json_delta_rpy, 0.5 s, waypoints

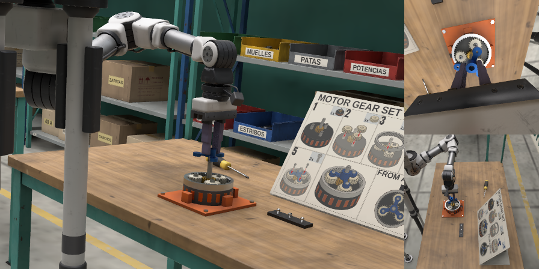R 432 -322 131, 0 -1 -100, -94 34 0, 24. Base. Camera -1023 -893 464, 91 37 -19, 39 -92 9

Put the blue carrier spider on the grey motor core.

{"arm": {"position": {"x": 0.0, "y": 0.0, "z": -4.0}, "rotation": {"roll": -0.5, "pitch": 0.1, "yaw": -0.1}, "grip": 0.00}, "base": {"forward": -0.4, "left": 0.2, "turn_left": 0.0}}
